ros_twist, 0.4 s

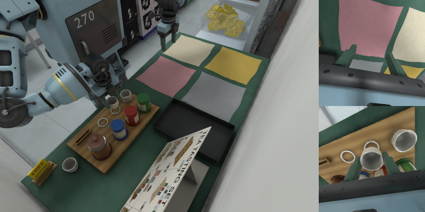R 260 -164 84, 5 0 -100, 9 100 1, 52. L 304 218 186, 1 0 -100, 1 100 1, 74. Base. Camera 777 -453 729, -40 48 -78, 80 60 -4

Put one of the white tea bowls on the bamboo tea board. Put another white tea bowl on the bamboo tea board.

right_twist: {linear: {x: 0.000, y: 0.002, z: -0.016}, angular: {x: 0.00, y: 0.00, z: 0.00}}
right_gripper: {position: 0.048}
left_twist: {linear: {x: 0.000, y: 0.000, z: 0.000}, angular: {x: 0.00, y: 0.00, z: 0.00}}
left_gripper: {position: 0.074}
cmd_vel: {linear: {x: 0.000, y: 0.000}, angular: {z: 0.000}}
